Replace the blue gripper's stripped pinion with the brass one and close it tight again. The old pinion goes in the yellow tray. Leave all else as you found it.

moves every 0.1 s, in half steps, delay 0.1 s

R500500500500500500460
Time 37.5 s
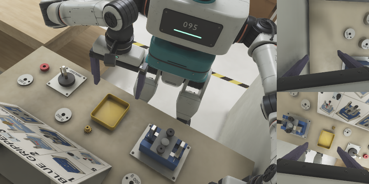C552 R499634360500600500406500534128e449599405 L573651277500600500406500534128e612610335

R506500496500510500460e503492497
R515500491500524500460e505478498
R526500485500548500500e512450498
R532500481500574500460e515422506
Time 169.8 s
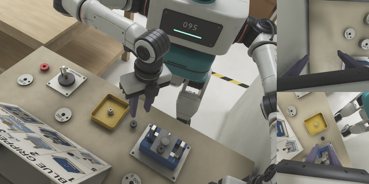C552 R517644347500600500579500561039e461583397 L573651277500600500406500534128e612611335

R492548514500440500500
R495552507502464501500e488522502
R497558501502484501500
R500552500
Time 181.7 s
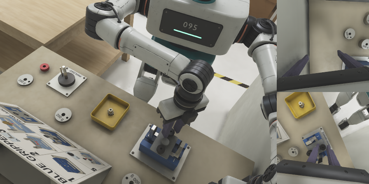C552 R544652334500600500581500559033e486589382 L573651277500600500406500534128e612611335

R500500500500392500500
R500500500500392500500
R500500500500394500500
R500500500500394500500
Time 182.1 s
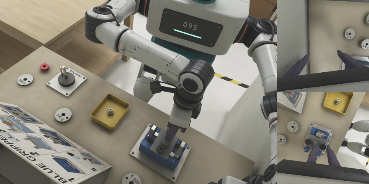C552 R544652334500600499512501599033e485592381 L573651277500600500406500534128e612611335

R500500500500392500500
R500500500500392500500
R500500500499394502500
R500502500499394502500
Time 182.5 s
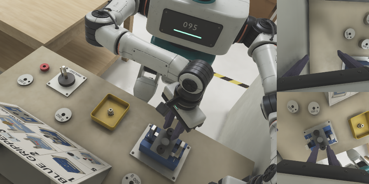C552 R544652334500600500436501577033e485594381 L573651277500600500406500534128e612611335

R502500501500392500500
R500500500500392500500
R500500500499392502500
R500500500499392502500
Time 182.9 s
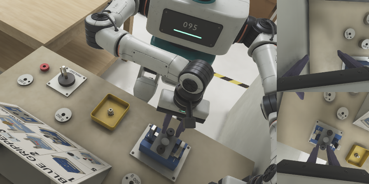C552 R544652334500600500400500506033e485595380 L573651277500600500406500534128e612611335

R500500500500400500500
R500500500500438500500
hold
hold
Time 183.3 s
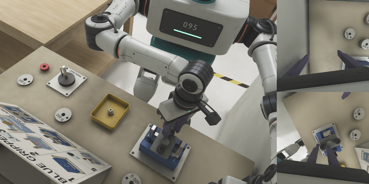C552 R544652334500600500413500450033e485596380 L573651277500600500406500534128e612611335

R500500500500500500494
hold
hold
R500500500500502500494
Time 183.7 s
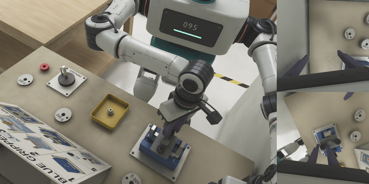C552 R544652334500600500414500450027e485596380 L573651277500600500406500534128e612611335

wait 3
R500500500500500500494
hold
hold
R500500500500546500500
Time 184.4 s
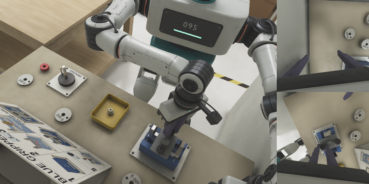C552 R544652334500600500413500450025e485596380 L573651277500600500406500534128e612611335

R500500500500592500500
R500500500500608500500e502488501
R500500500500608500500
R500500500500608500500
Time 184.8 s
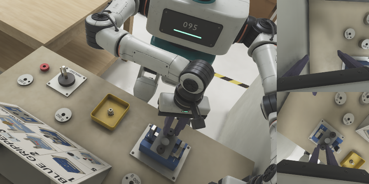C552 R544652334500600499403500523025e486594380 L573651277500600500406500534128e612611335

R500500500500610500500
R500500500500610500500
R500500500501610498500
R500500500501610498500
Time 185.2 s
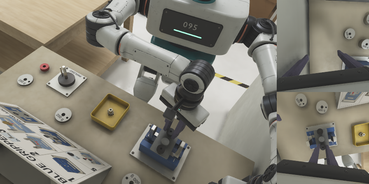C552 R544652334500600500452500588025e486593381 L573651277500600500406500534128e612611335

R500500500500610500500
R500500500500610500500
R500500500500610500500e500484504
R500500500500608500500
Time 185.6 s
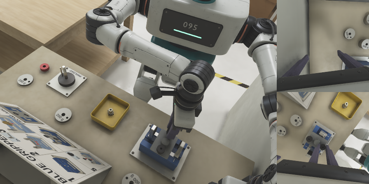C552 R544652334500600500533500595024e486590381 L573651277500600500406500534128e612611335

R500500500500608500500
R499500502500610500500
R499500502500610500500
R499500502500610500500
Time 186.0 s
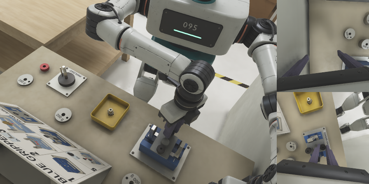C552 R544652333500600500592500540024e486588382 L573651277500600500406500534128e612611335

R499500502500610500500
R500500500501608498500
R500500500501608498500
R500500500500610500500
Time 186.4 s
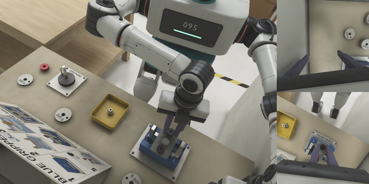C552 R544652333500600500591500459024e486585382 L573651277500600500406500534128e612611335

R500500500500610500500
R500500500500610500500
R500500500500610500500e507478505
R500500500500610500500
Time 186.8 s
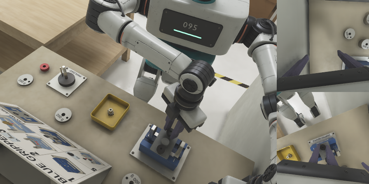C552 R544652334500600500531500405024e487581383 L573651277500600500406500534128e612611335

R500500500500602500515
R500500500500562500509
R500500500500522500500
hold
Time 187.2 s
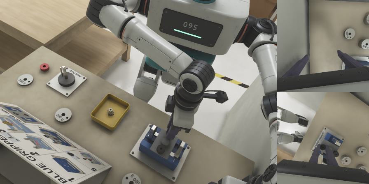C552 R544652334500600500482500402024e488579384 L573651277500600500406500534128e612611335

hold
hold
R500500500500498500500
R500500500500488500500
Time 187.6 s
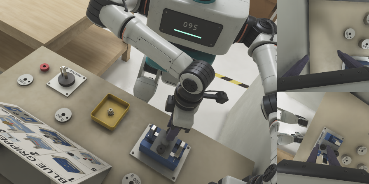C552 R544652334500600500483500402033e488579384 L573651277500600500406500534128e612611335

R500500500500472500500
R500500500500440500500
R500500500500408500500
R500500500500394500500
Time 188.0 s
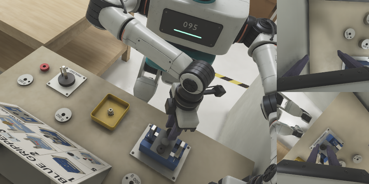C552 R544652334500600500526500404033e488581383 L573651277500600500406500534128e612610335

R500500500500394500500
R500500500500394500500
R500500500500392500500
R500502500500392500500
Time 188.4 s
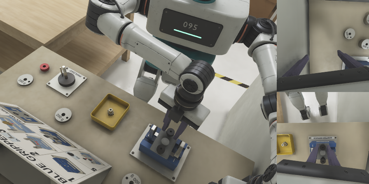C552 R544652334500600500588500453033e487585382 L573651277500600500406500534128e612610335

R500500500500394500500
R498500499500394500500
R500500500500392500500
R500500500498392499500
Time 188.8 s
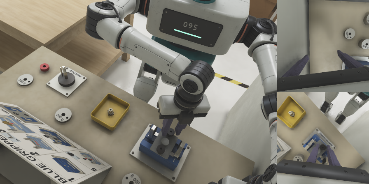C552 R544652334500600500595500532033e486588382 L573651277500600500406500534128e612611335

R500500500500392500500
R500500500500394500500
R502500501500394500500
R500500500500392500500
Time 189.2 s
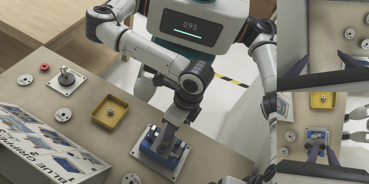C552 R544652334500600500542500591033e486591381 L573651277500600500406500534128e612610335

R500500500500392500500
R500500500500392500500
R500500500500392500500
R500500500500394500500
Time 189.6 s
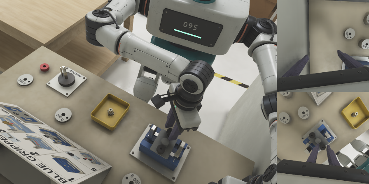C552 R544652334500600500462500592033e486593381 L573651277500600500406500534128e612610335

R500502500500394500500
R500500500500392500500
R500500500499392502500
R500500500499394502500
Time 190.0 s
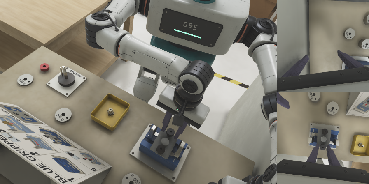C552 R544652334500600500407500536033e486595380 L573651277500600500406500534128e612610335

R500500500500394500500
R500500500500392500500
R500500500500400500500
R500500500500438500500
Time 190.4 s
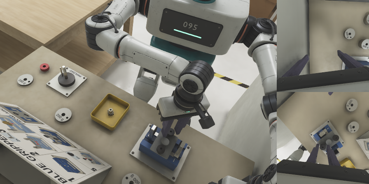C552 R544652334500600500409500459033e486596380 L573651277500600500406500534128e612610335

hold
hold
R500500500500500500494
hold
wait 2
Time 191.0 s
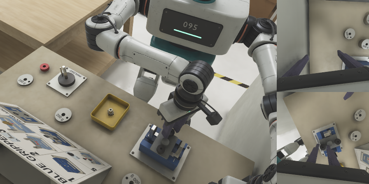C552 R544652334500600500413500450033e486596380 L573651277500600500406500534128e612610335

R500500500500500500494
hold
hold
hold
R500500500500546500494
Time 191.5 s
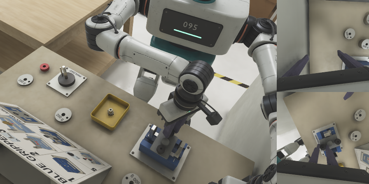C552 R544652334500600500413500450025e486596380 L573651277500600500406500534128e612610335

R500500500500592500500
R500500500500608500500e498484504
R500500500500610500500
R500500500500610500500
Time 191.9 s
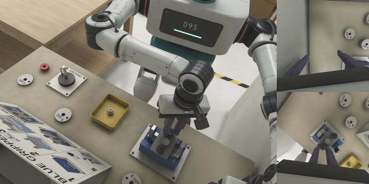C552 R544652334500600500401500513025e486594381 L573651277500600500406500534128e612611335

R500500500500610500500
R500500500500610500500
R500500500500610500500
R500500500500608500500
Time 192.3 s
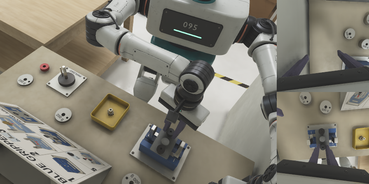C552 R544652334500600500443500582025e486592381 L573651277500600500406500534128e612611335

R500500500500608500500
R500500500500610500500
R500500500500610500500
R500500500501610498500
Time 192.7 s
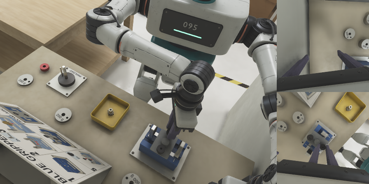C552 R544652334499600500532500595025e486590381 L573651277500600500406500534128e612611335

R500500500501610498500
R499500502500610500500
R499500502500610500500
R499500502500608500500
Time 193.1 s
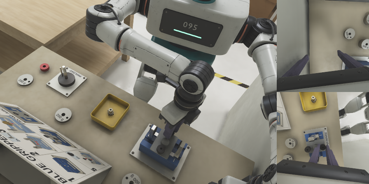C552 R544652333500600500587500549025e486588382 L573651277500600500406500534128e612611335

R499500502500608500500
R500500500500610500500
R500500500500610500500
R500500500501610498500
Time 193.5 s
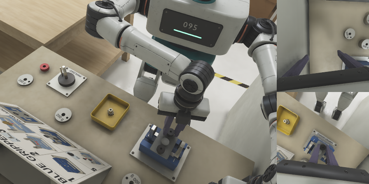C552 R544652333500600499595500469025e486586382 L573651277500600500406500534128e612611335

R500500500501610498500e505480504
R500500500500610500500
R500500500500608500500
R500500500500608500500
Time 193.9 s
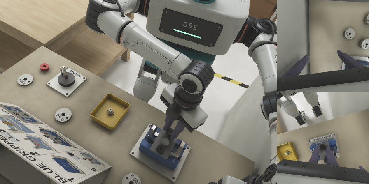C552 R544652334500600500541500409025e487582383 L573651277500600500406500534128e612611335

R500500500500602500515
R500500500500564500508
R500500500500522500500
hold
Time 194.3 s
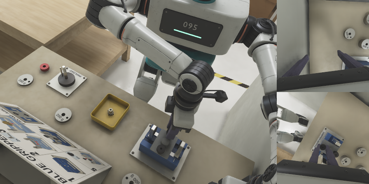C552 R544652334500600500483500402025e488579384 L573651277500600500406500534128e612611335

hold
hold
R500500500500498500500
R500500500500488500500
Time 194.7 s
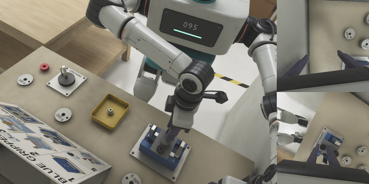C552 R544652334500600500483500402033e488579384 L573651277500600500406500534128e612611335

R500500500500472500500
R500500500500440500500
R500500500500412500500
R500500500500398500500
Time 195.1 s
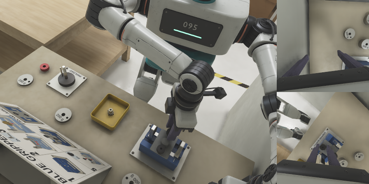C552 R544652334500600500516500401033e487582383 L573651277500600500406500534128e612611335

R500500500500396500500
R500500500500396500500
R500500500500396500500
R500502500499394502500
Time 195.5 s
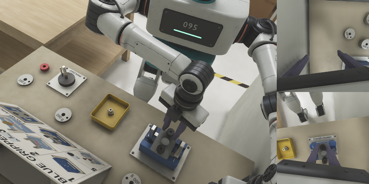C552 R544652334500600500582500442033e487585382 L573651277500600500406500534128e612611335

R500500500498394499500
R500500500500396500500
R498500499500396500500
R502500501500394500500
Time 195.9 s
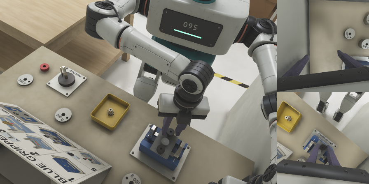C552 R544652334500600500598500518033e486588382 L573651277500600500406500534128e612611335

R500500500500396500500
R500500500500396500500
R500500500500396500500
R500502500500394500500
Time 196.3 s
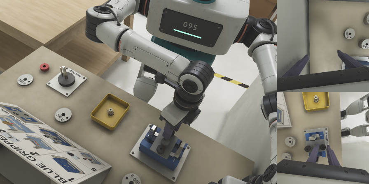C552 R544652334500600500556500583033e486591381 L573651277500600500406500534128e612611335

R500500500500394500500
R500500500500396500500
R500500500500396500500
R500500500500396500500
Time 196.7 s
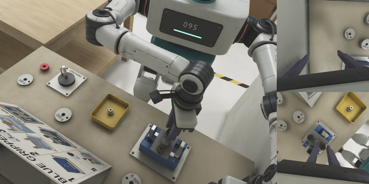C552 R544653334500600500480500598033e486593381 L573651277500600500406500534128e612611335

R500500500500396500500
R500500500500394500500
R500500500500402500500
R500500500500440500500
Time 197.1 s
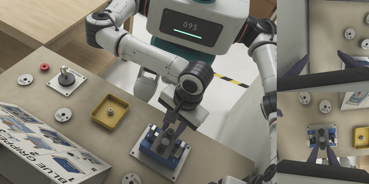C552 R544652334500600500416500554033e486595380 L573651277500600500406500534128e612611335

R500500500500478500500
hold
R500500500499502502494
hold
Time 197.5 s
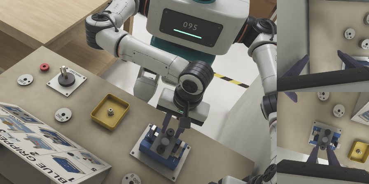C552 R544652334500600500407500538033e486595380 L573651277500600500406500534128e612611335

R500500500500500500500
R500500500500500500494
R500500500500500500494
hold
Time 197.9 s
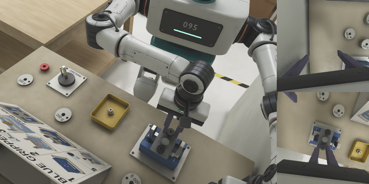C552 R544652334500600500408500538024e486595380 L573651277500600500406500534128e612611335

hold
R500500500500500500494
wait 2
R500500500500544500500
R500500500500588500500e498488504
R500500500501604498500
R500500500501604498500
